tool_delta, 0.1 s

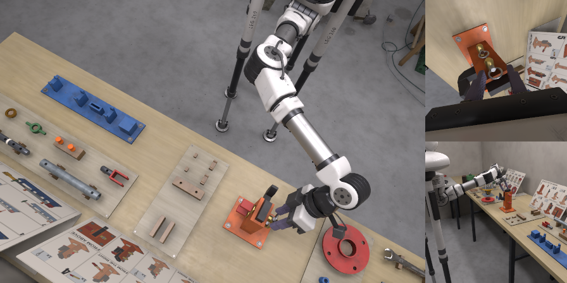R 239 784 125, -44 89 -12, -46 -34 -82, 42. Base. Camera 987, 7 91 40, 100 -8 0

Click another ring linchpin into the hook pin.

R500500496 B500500500
